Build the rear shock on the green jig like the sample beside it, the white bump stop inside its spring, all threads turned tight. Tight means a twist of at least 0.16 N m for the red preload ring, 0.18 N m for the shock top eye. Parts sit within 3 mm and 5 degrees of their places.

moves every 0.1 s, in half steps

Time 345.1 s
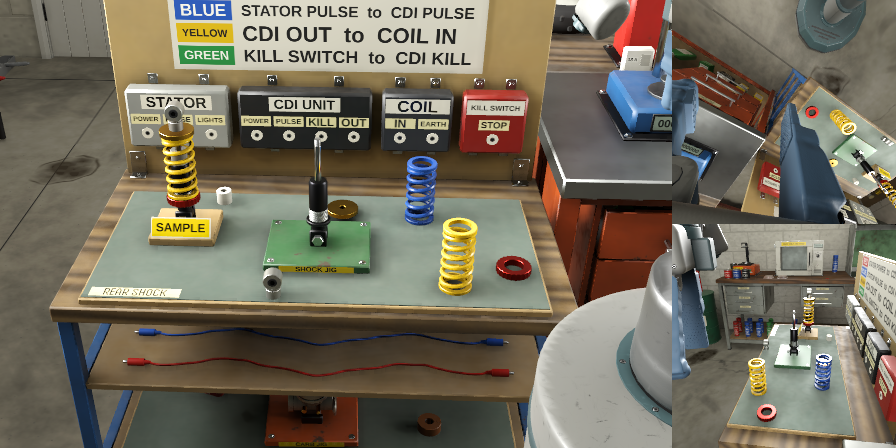C532 R612617515500600500403500475090e594496440

R499498496500500500497
R487496497504500501500
R470496498509498504492
R445494497516498506500
R424494496521496509493
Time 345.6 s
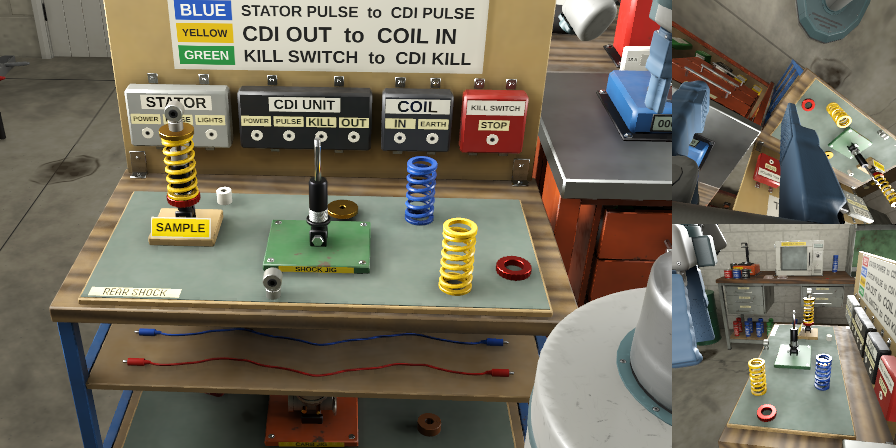C532 R604616515497600508403499474077e592494437

R404492498528494511500
R387492498533494514495
R387492496533494514500
R401492496530496512497
R427492498524496510500
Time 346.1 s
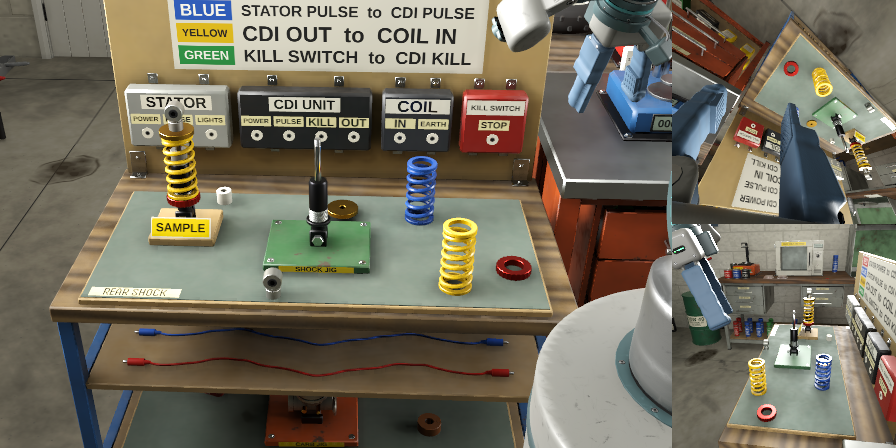C532 R578615515486593534405497469066e584489426

R448492498517496508500
R468496498510498506500
R487496497
hold
hold
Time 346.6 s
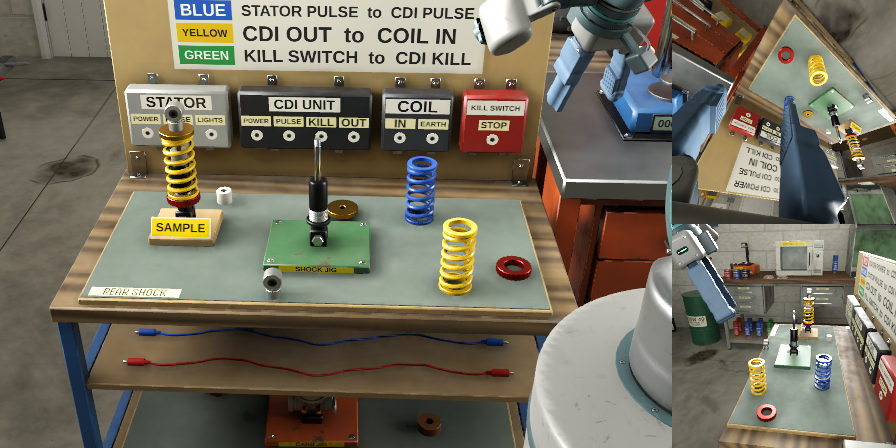C532 R572615515483591539405496468066e582488423

hold
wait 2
R499496496
hold
hold
R497498497
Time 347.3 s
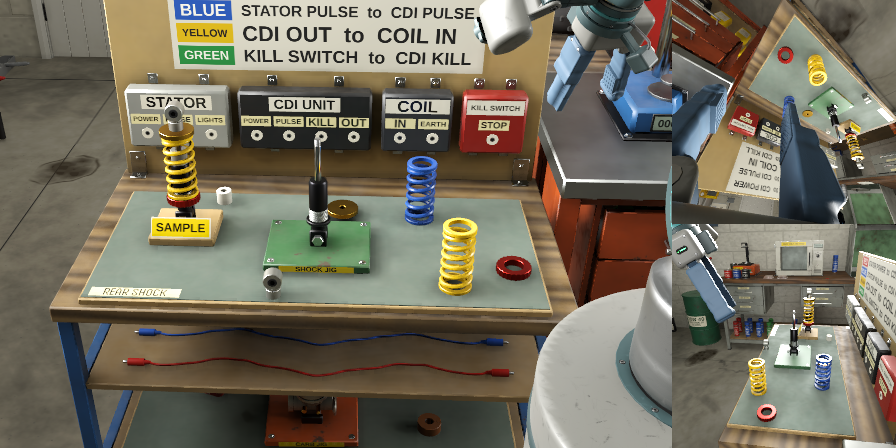C532 R572614515483590539405496468066e582488423

hold
B501501500
B509506500
R499498498 B520513500
B528518500
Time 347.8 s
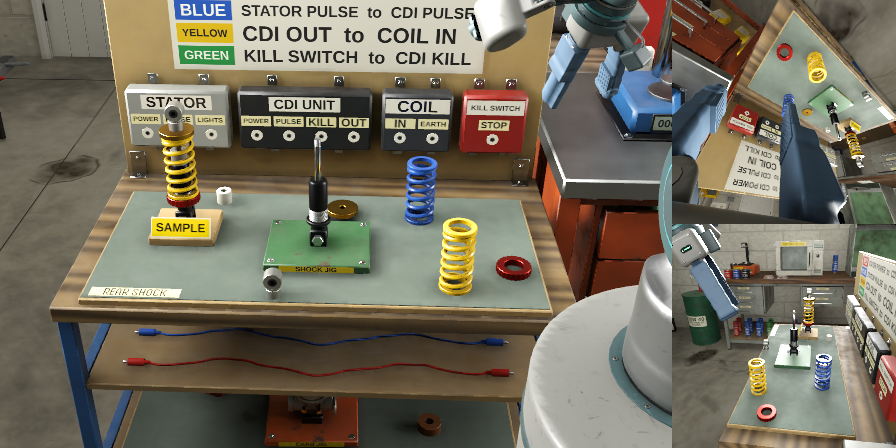C532 R569614517483590539405496468066e579488426

B527517500
B517510500
hold
hold
hold
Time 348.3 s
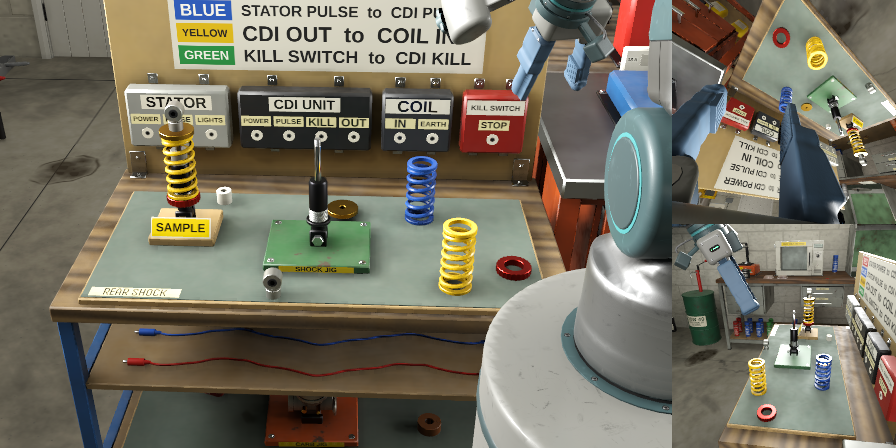C532 R562614523483590539405496468066e572488431

hold
hold
hold
hold
hold
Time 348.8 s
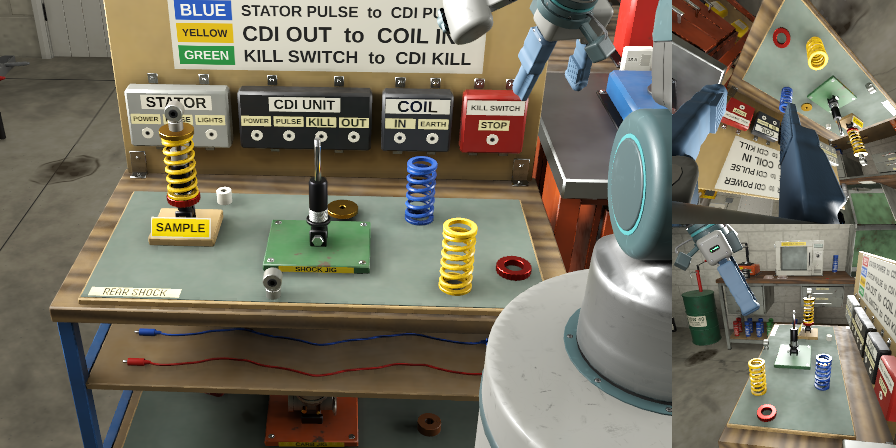C532 R562614524483591539405496468066e573488432

hold
hold
R499500498
R499508498e501510502
R499518496e501522502
R499526496e500532500
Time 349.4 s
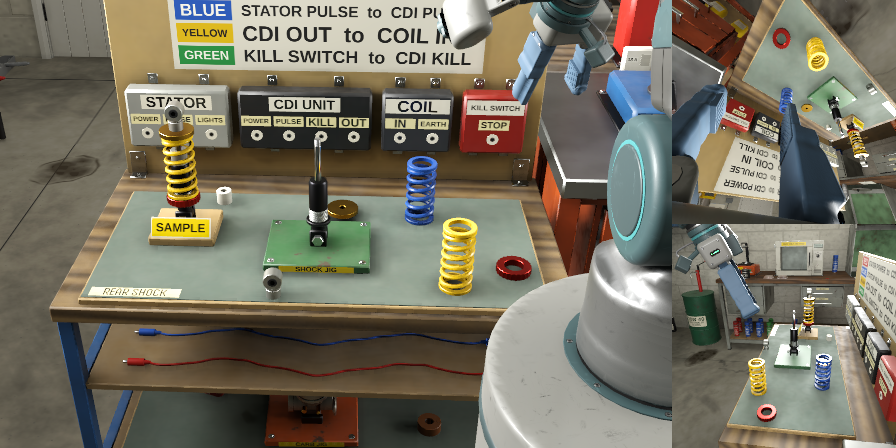C532 R562617524483591539405496468066e572490432

R499532498e500538500
R499542498e499544504
R501550498e501546510
R501552498e501546512
R499546498e500544506
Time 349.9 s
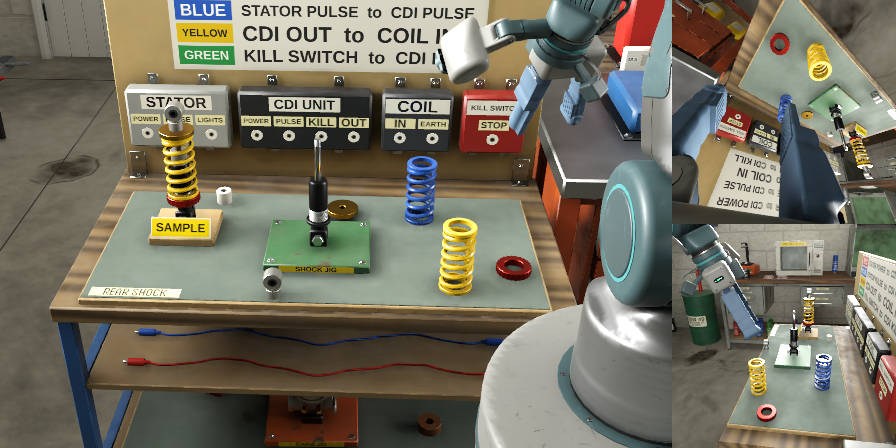C532 R562629524483591539405496468066e573501433

R499540498e501544502
R499538496e500544500
R501540498e501544502
R499542498e499544504
R499540498e501544502
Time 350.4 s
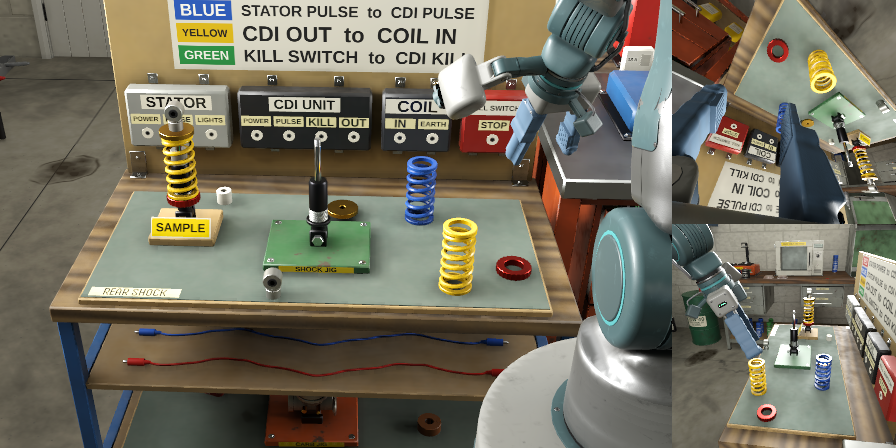C532 R562640524483590539405496468066e573513433

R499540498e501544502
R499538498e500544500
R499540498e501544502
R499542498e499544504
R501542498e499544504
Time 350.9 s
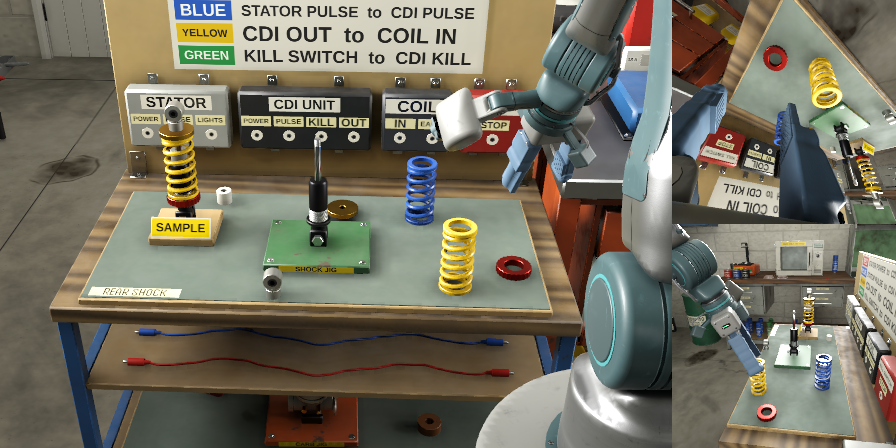C532 R562652524483591539405496468066e572524433

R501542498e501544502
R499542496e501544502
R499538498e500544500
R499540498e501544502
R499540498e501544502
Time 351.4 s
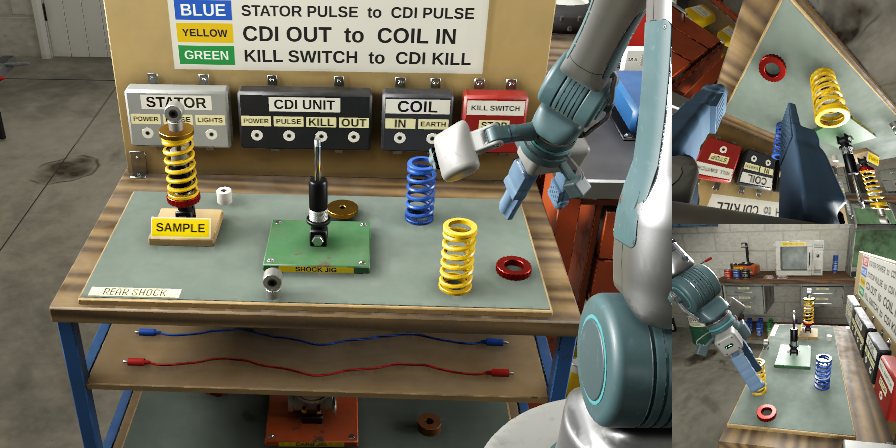C532 R562662524483590539405496468066e573535433

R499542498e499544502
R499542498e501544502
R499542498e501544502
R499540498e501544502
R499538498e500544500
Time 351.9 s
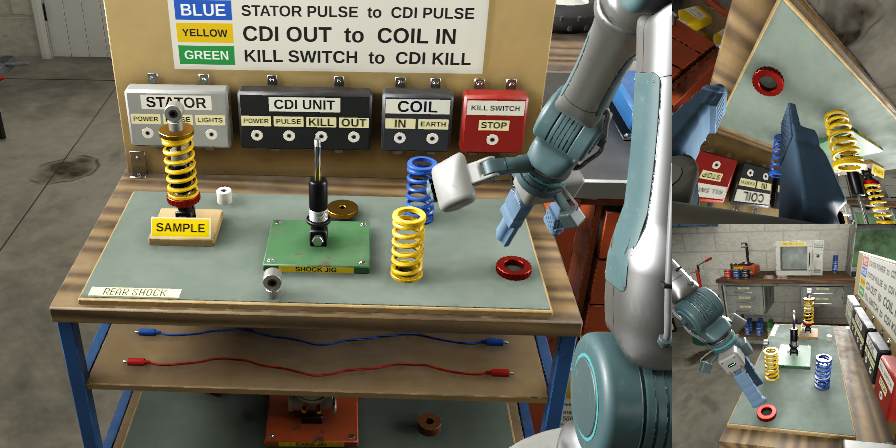C532 R562675524483591539405496468066e572547433

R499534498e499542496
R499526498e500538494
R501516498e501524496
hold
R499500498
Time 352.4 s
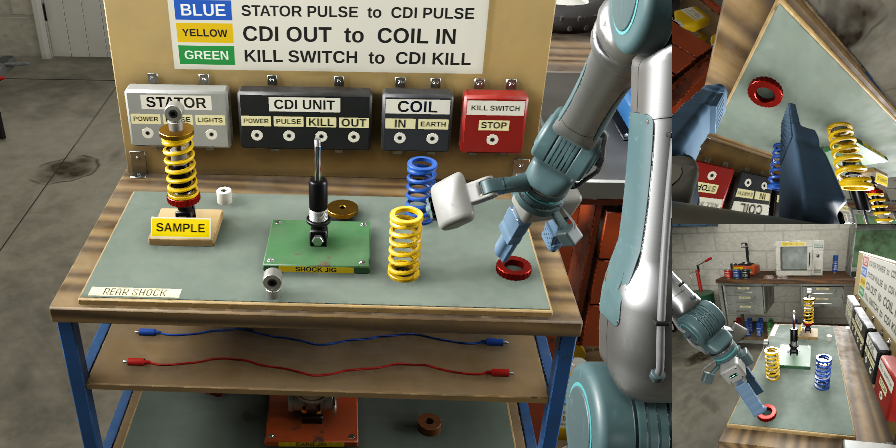C532 R563681524483590539405496468066e573555432

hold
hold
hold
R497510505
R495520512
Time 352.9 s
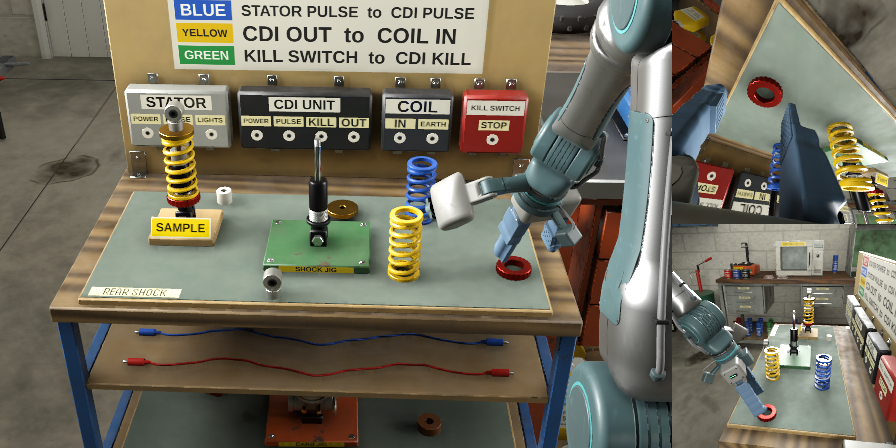C532 R562681524483590539405496468066e572555433

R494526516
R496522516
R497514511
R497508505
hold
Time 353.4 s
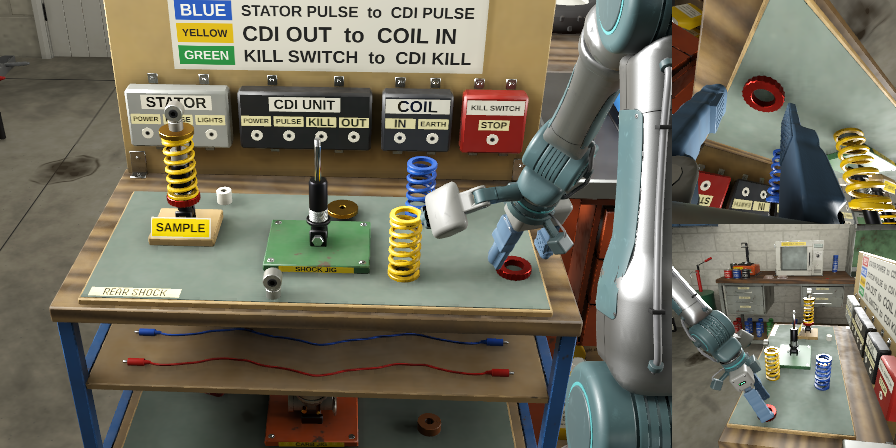C532 R561687528483591539405496468066e572557440

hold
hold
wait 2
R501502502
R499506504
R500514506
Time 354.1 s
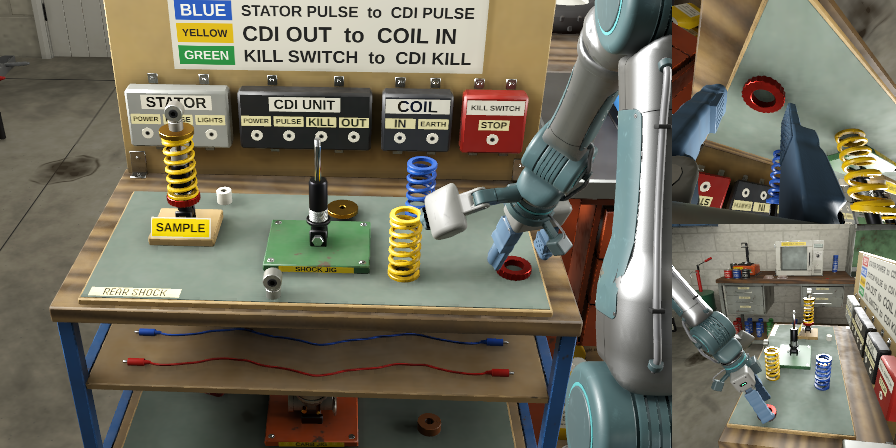C532 R561688529483590539405496468066e572558441

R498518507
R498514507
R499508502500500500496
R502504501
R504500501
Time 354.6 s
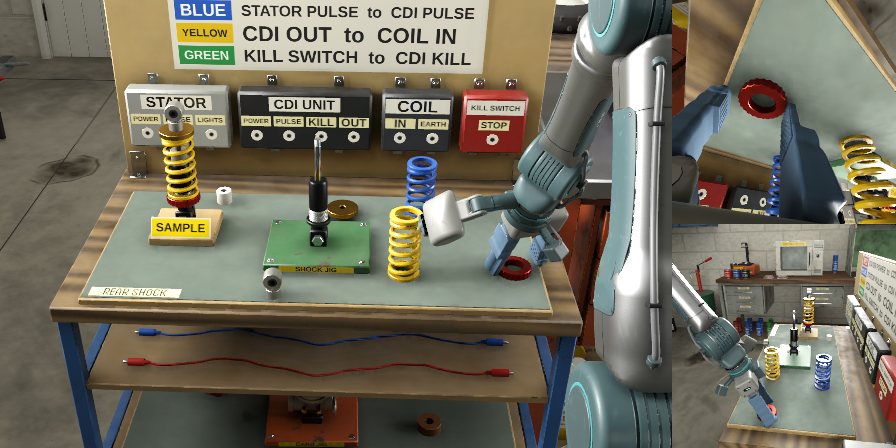C532 R561691530483591539405496468062e572560445

hold
hold
R499498498500500500460
R499498498500500500460
R499498498500500500490
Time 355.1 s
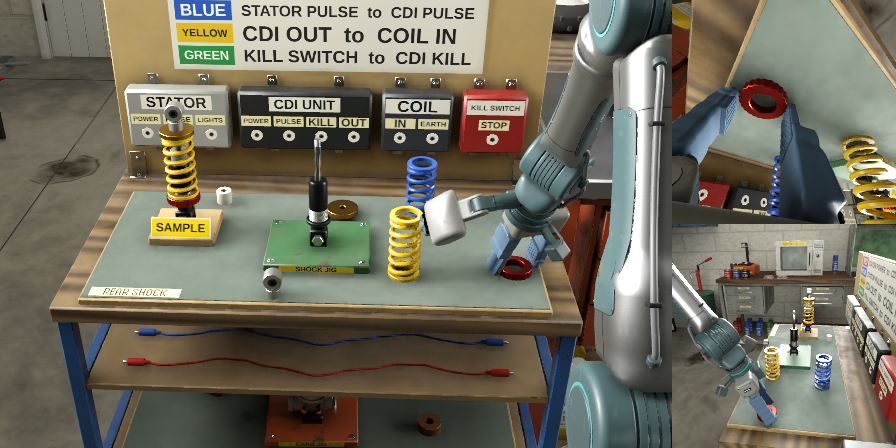C532 R561691530483591539405496468054e572560445

R499498498500500500490
R499498498500500500490
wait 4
R499480498
R498460499500498500500
R489436499500490500500
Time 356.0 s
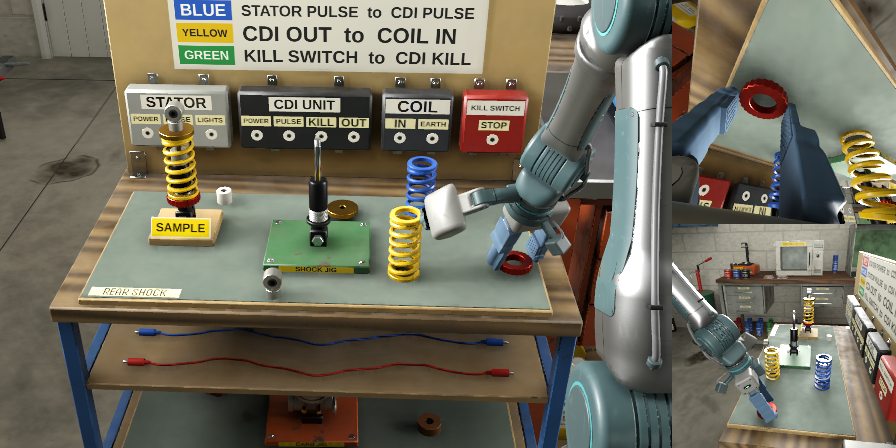C532 R561688531483591539406496467054e572558442

R479422500500480500500
R466402503500468500500
R456390506500458500500
R452382505500454500500
R451382503500452500500
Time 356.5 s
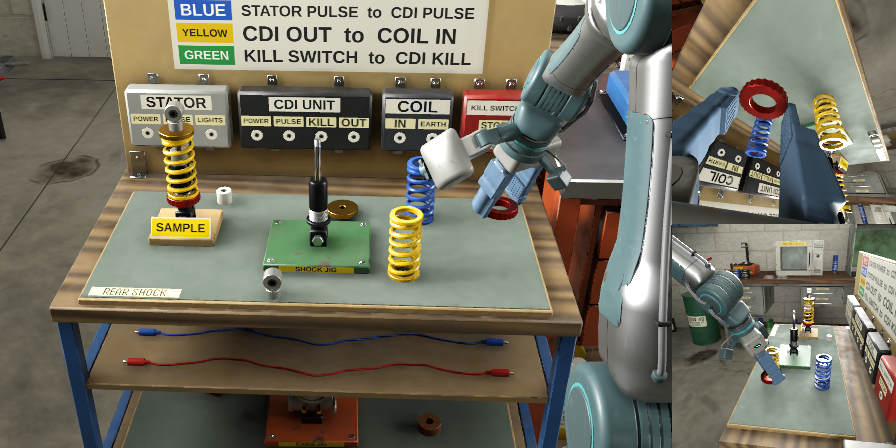C532 R552662531473591532419497441054e572554430

R449382504501452502500
R447386504501450502500
R437400505501444502500
R425418506500438500500
R415446509498434501500
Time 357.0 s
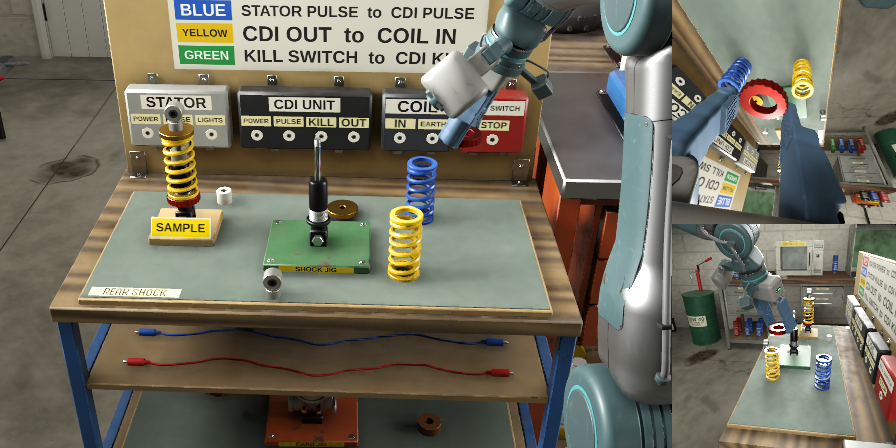C532 R537635532461591515457497410054e570554431

R413470508499432502500
R410490506499432502500
R410498506501432502500
R410502506501432502500
R412506506501432502500
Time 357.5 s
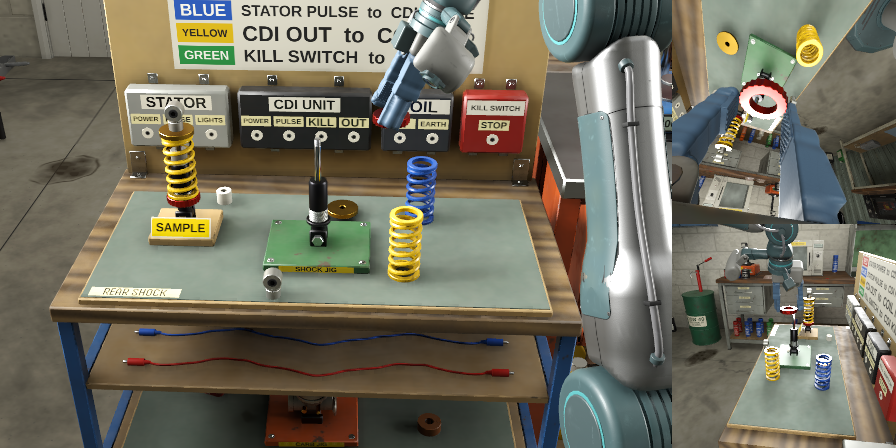C532 R514632535460591489518496402054e561563450

R413510508501432502500
R417512507501434502500
R431512505501446502500
R449510502501460502500
R469504500501474502500
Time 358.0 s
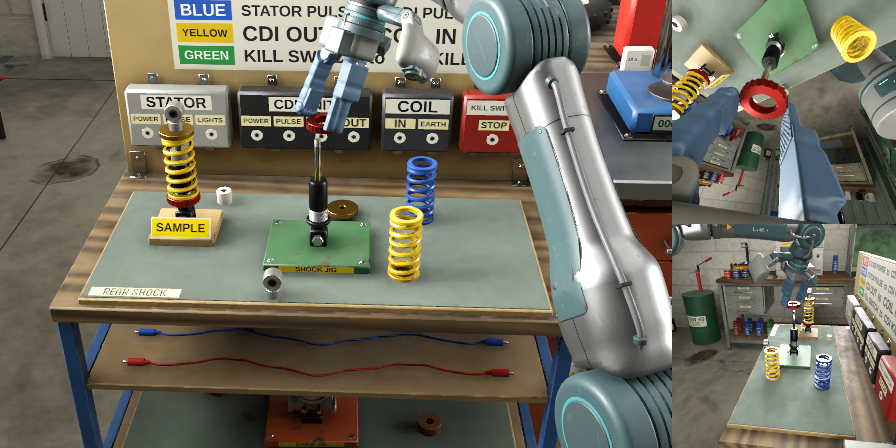C532 R495635537471591470566496425054e547578467

R484500500500484500500
R494498500
hold
hold
R501498498501500502500
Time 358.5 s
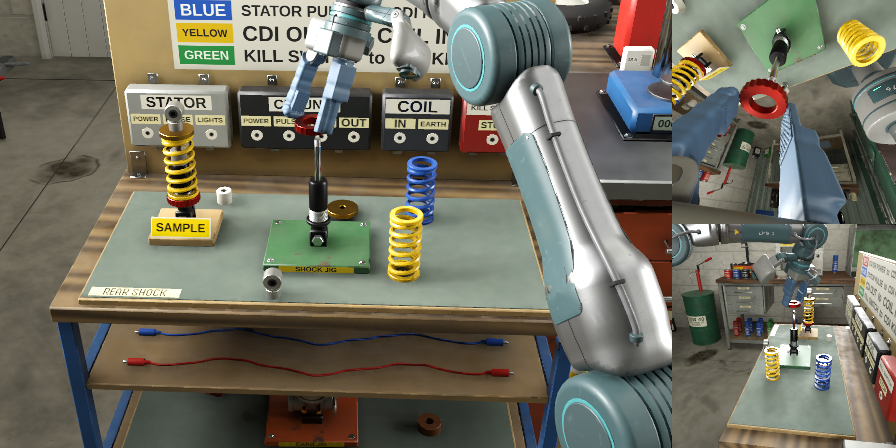C532 R492636537473591468571496430054e545581470

R501498498
hold
hold
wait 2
R506496498
hold
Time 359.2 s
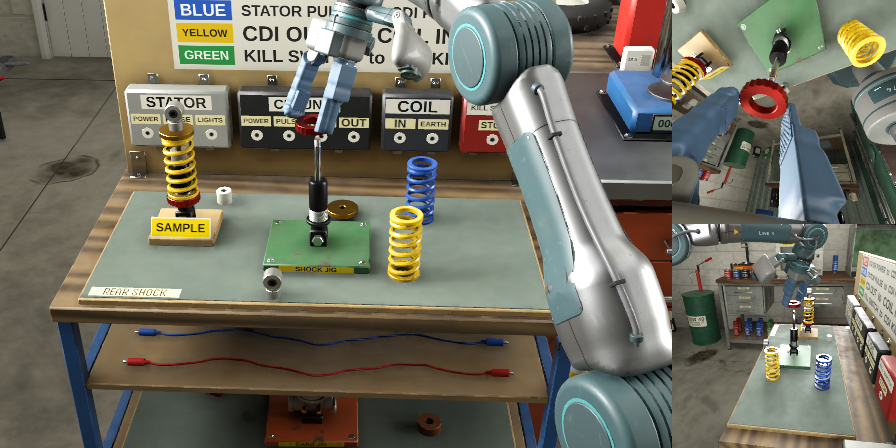C532 R493636537472591468571497430054e545581470

hold
hold
R504508499
R508518500
R509530502
R508538500499500498500
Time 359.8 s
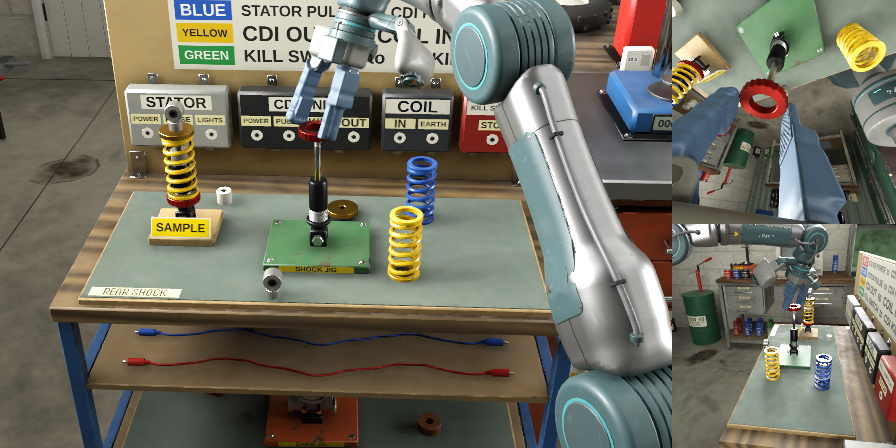C532 R494639538472590468571497430054e546581470

R506544498
R503544497
R501542498
R501542498
R501536498
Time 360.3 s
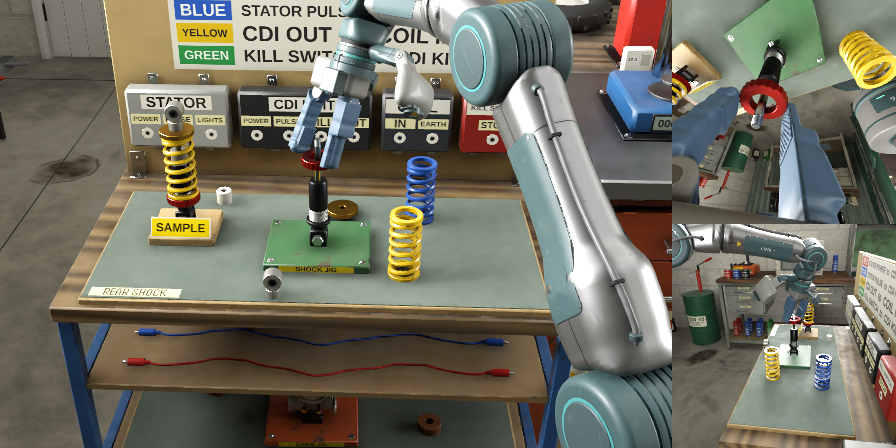C532 R494652538473591467571496430054e545582471

R501526498
R501514498
R502506499
R502502499
hold
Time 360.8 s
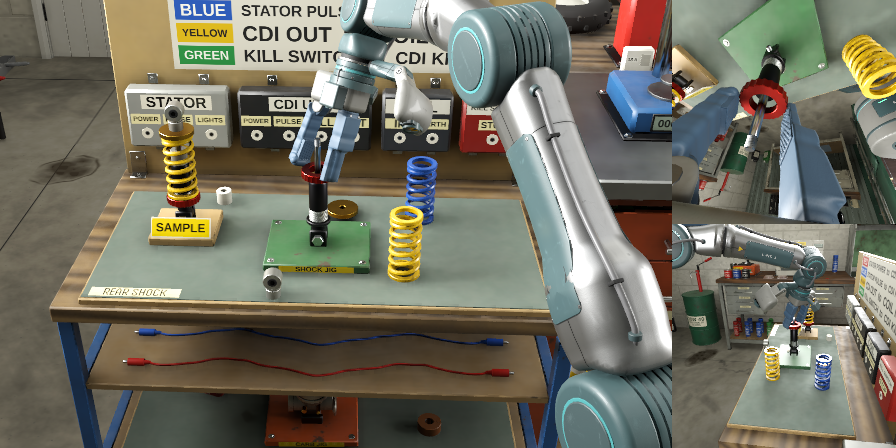C532 R494656538473591467571496430054e545583471

R501498498
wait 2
R501498498501500502500
R499502498
R499506498
R499512498
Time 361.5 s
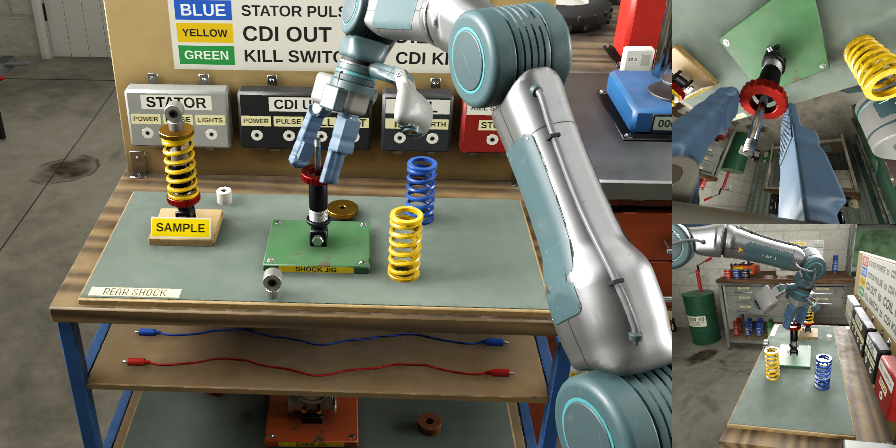C532 R494657538472590468571496430054e545583471

R502516499
R502522499
R501532498
R501540498
R501544498
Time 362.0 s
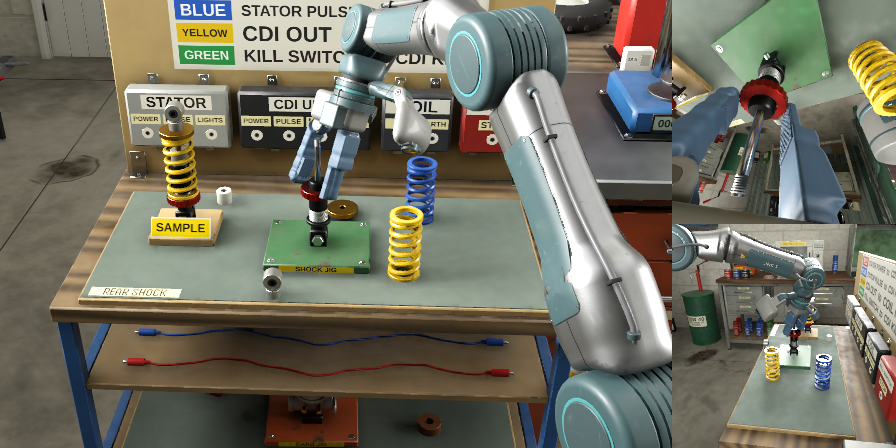C532 R494665538472590467571496430054e545584473

R503542497
R503536497
R503526497
R501518498
R501510498
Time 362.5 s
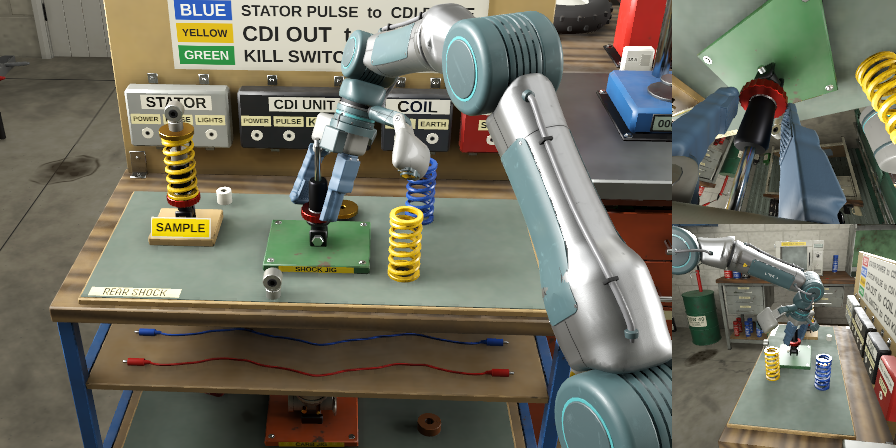C532 R494674538472590468571497429054e544586474

hold
hold
R496504495500522500500
R490504494500546500500
R482504495498576501500
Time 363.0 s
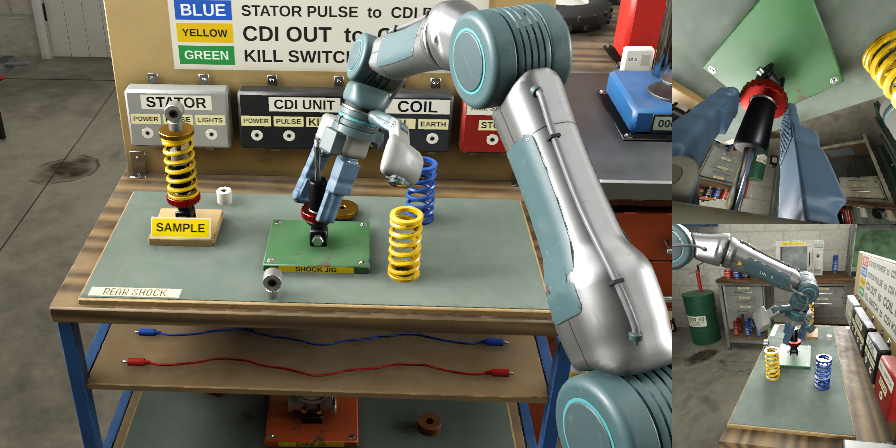C532 R492674538465590475554497416054e545583472

R477504498498596501500
R474504503498606499500
R475502509498608501500
R479502514498606501500
R482502517499602502500
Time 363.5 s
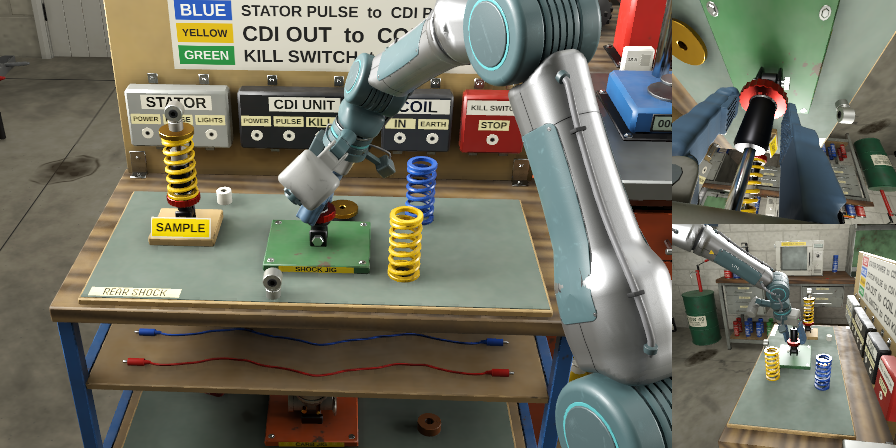C532 R486674540459591510471497404054e547571457

R486502518499590502500
R491502519499578504500
R495502518499572504500
R497502519499570504500
R499502519499570504500
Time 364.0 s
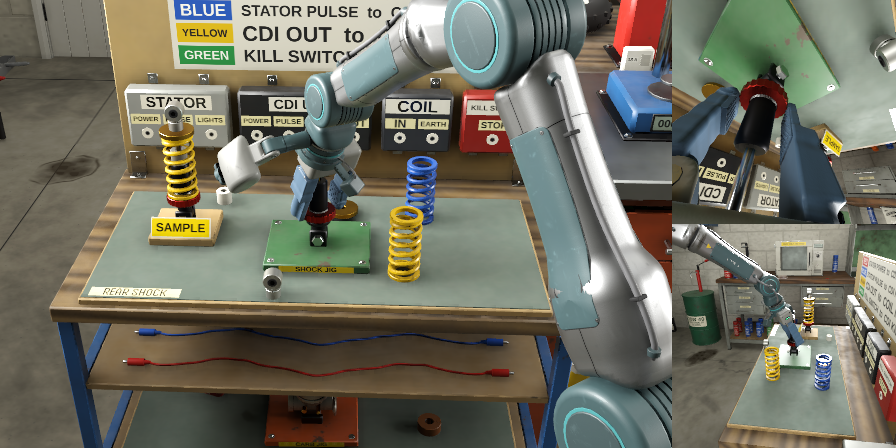C532 R483675545478591536411496455053e542569452

R501502518501572504500
R505504519501576502500
R508504521501582502500
R511504518501580504500
R513504515501568504500
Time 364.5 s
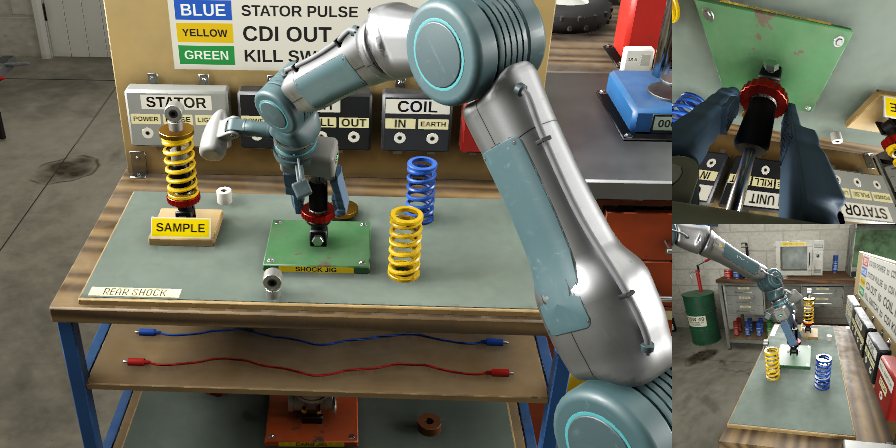C532 R485675550506591542403496523053e533574454

R509504510501548504513
R505504505502524501500
hold
hold
hold
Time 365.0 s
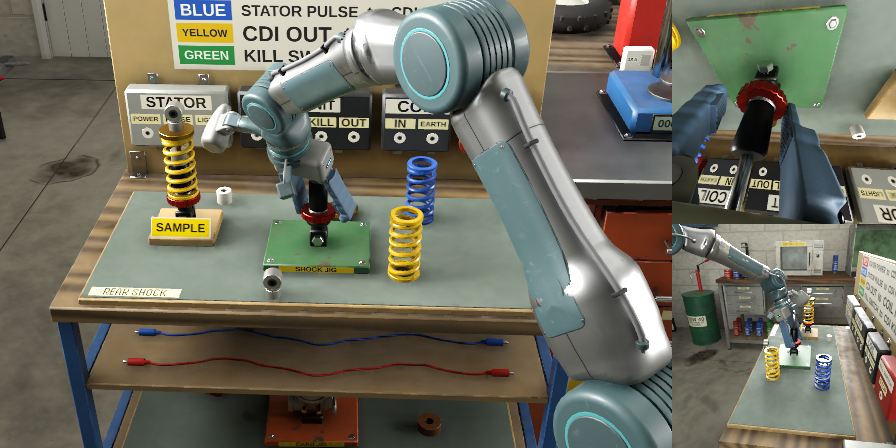C532 R486676551512591541408496538066e530577456

R504494499501500502500
hold
hold
hold
R497502497499502496500
R492506494496500493500
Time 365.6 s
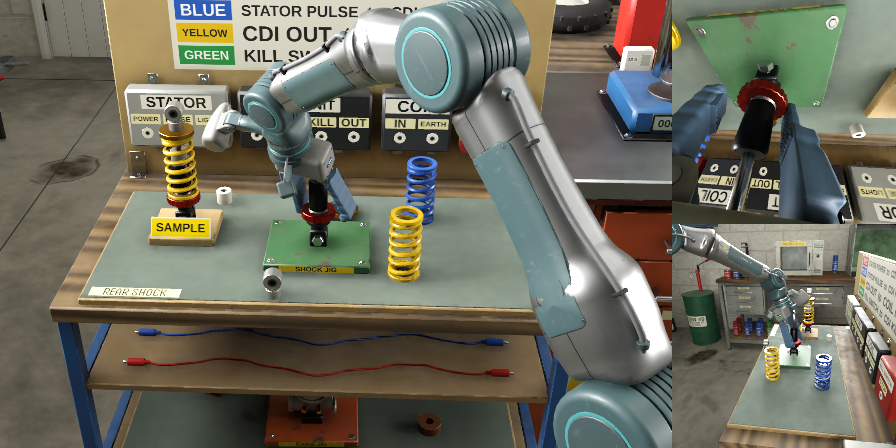C532 R486676551513591540408496538066e530577456

R489506491498480494500
R494500487499454498500
R497494480500430500500
R496494476500416500500
R497496474501414502500
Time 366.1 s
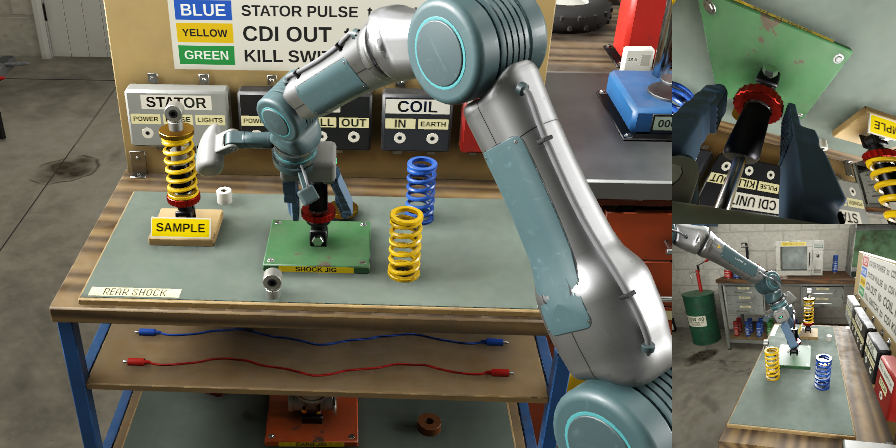C532 R483677547497591542400500493066e534572452

R502496477501422502500
R505496480500428500500
R507496479500430500500
R509496481500430500500
R514496482500430500500
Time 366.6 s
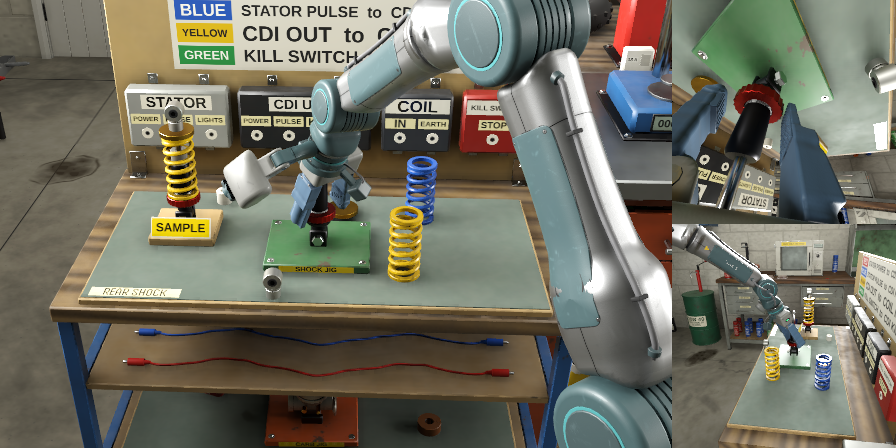C532 R484676542471590531426499432066e543568451

R514498482500428500500
R517498481499418498500
R522498481499408498500
R527500486500398500500
R530500490500390500500
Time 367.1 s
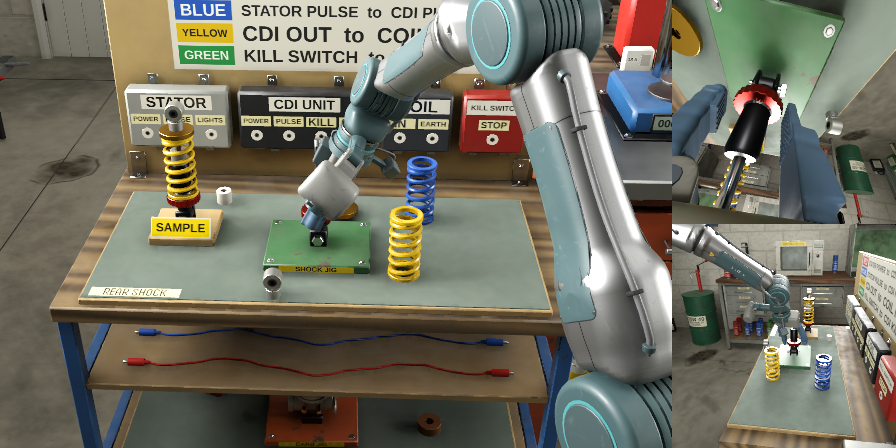C532 R489676538457590502495500400066e548572459

R532500495500384500500
R532498502500384500500
R532500510500384500500
R529500515502384499500
R524500520502384499500
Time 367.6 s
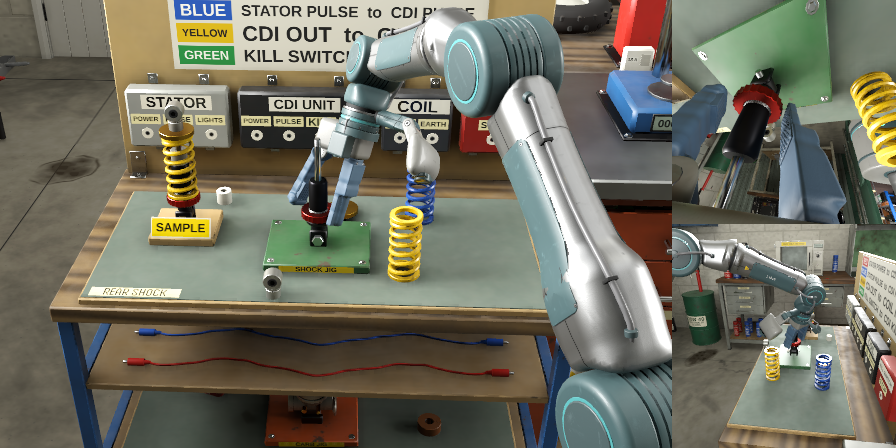C532 R497676539476590464585501447066e544590477

R519500524501384498500
R513500523501400498500
R507500519502422499460
R501498510502452499460
R497498503502480499460
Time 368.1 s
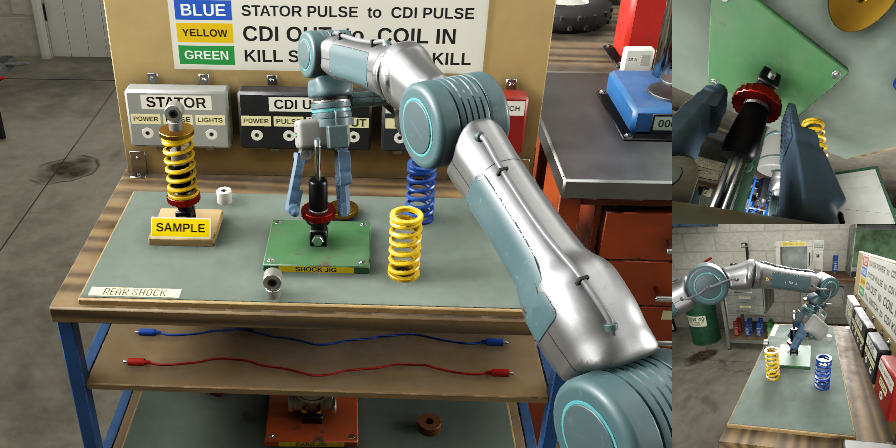C532 R499677545509591459597501523062e533609485

R495498497502496499460
R504500499502500499460
R504500499501502498490
R506500498501502498490
R506500498502502499490
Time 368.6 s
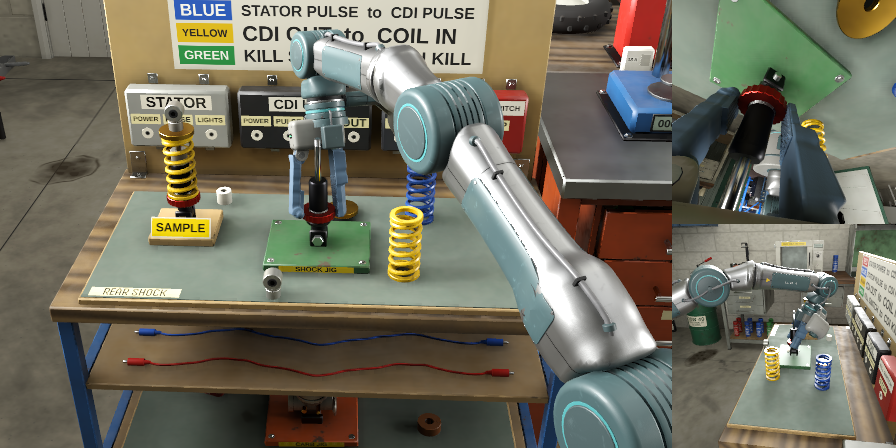C532 R498676544510591459597501525053e532610485

hold
hold
hold
R505500495500524500500
R503500487500552500500
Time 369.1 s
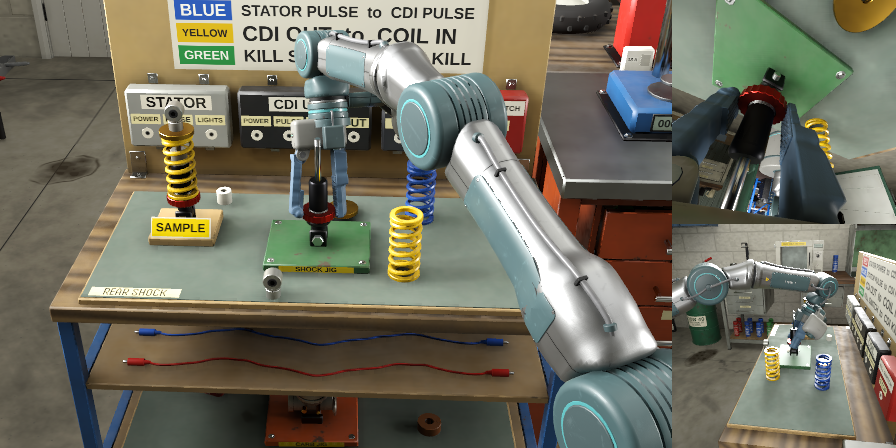C532 R498676544505591458599501515053e533608485

R499500482499582498500
R494498477499604498500
R487498477499616498500
R482498480498618501500
R479498485498618501500
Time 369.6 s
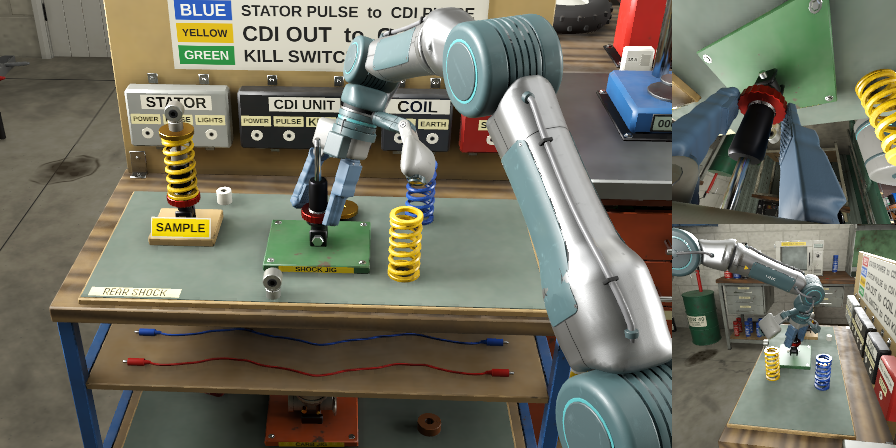C532 R494677539469591472569501428053e544587475

R477498492498618501500
R476498496498618501500
R476496503498616501500
R479496508498612501500
R482496511499606502500
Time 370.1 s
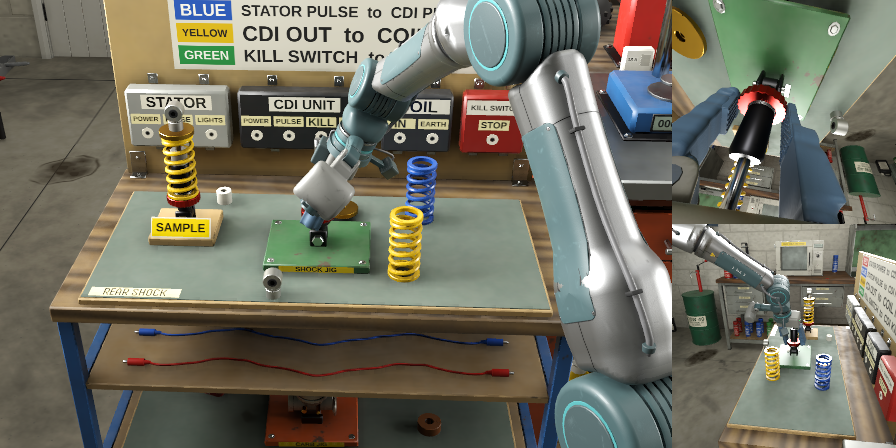C532 R487677539460591512473501404053e547571458

R487496514499594502500
R492496515499580502500
R494496514499572504500
R496496514499570504500
R498496515499570504500
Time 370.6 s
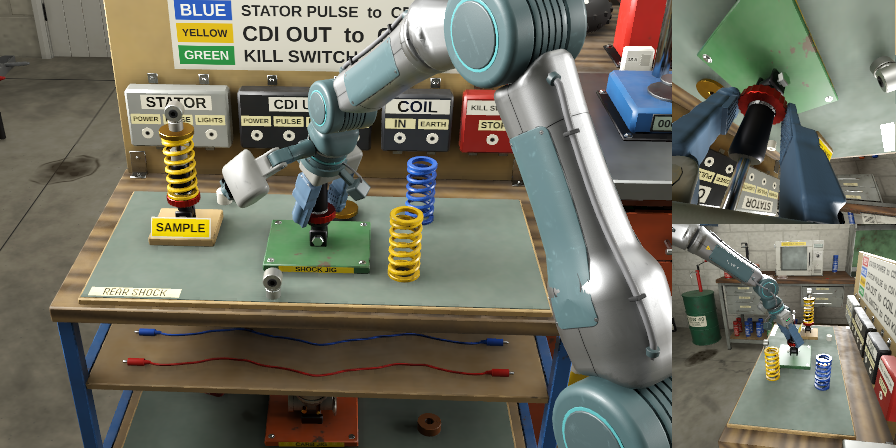C532 R484677544478591535416501445053e542568451

R498496515499568504500
R500498516499570504500
R505498517499578504500
R507498519501584504500
R509498518501580504500
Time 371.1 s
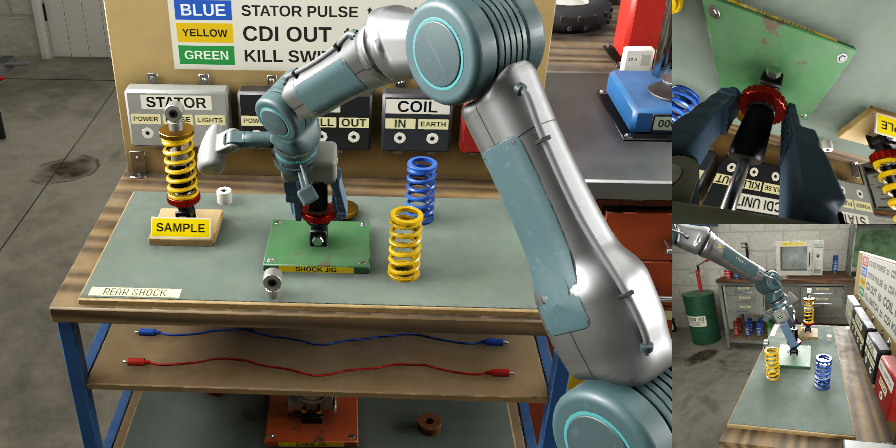C532 R485677548506591541401501513053e533573453

R511498516501568504500
R509498510501548504513
hold
R502498501503504503500
hold
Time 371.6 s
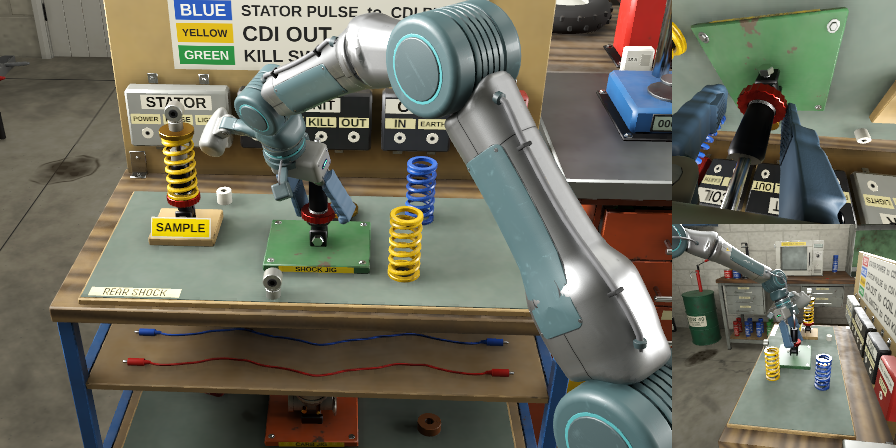C532 R486677550517591539409500541066e528578457

hold
hold
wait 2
R498498501
R494498500500496500500
R492498494500476500500
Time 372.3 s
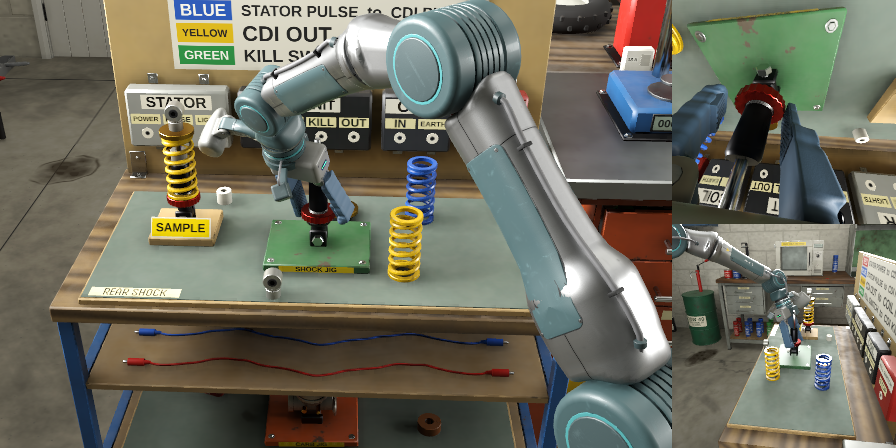C532 R485677551516591539408499540066e528579457

R492496488500454500500
R495494481500430500500
R495494474500416500500
R497496474501414502500
R502496477501422502500
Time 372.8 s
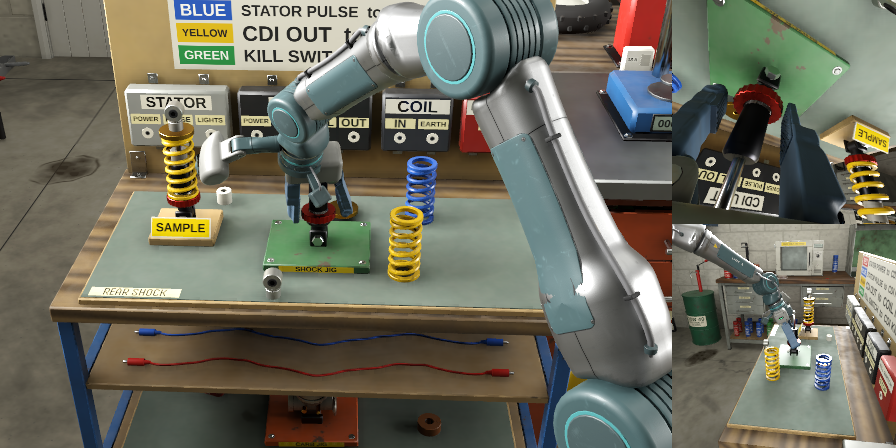C532 R483677546494591542401500486066e536571451

R505496480500428500500
R507496479500430500500
R509498481500430500500
R512498482499432498500
R514498482499432498500
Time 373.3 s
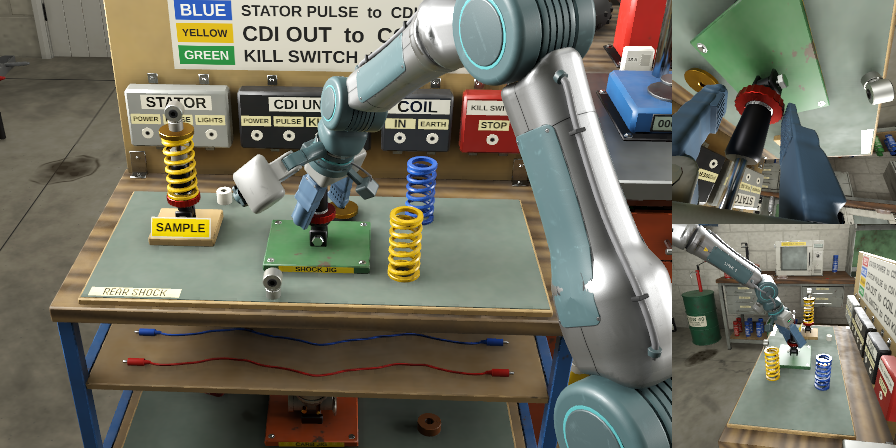C532 R484677541468590528435500424066e544568452

R516498481500422500500
R520498482500410500500
R525498487500400500500
R530498490500392500500
R534498495500386500500
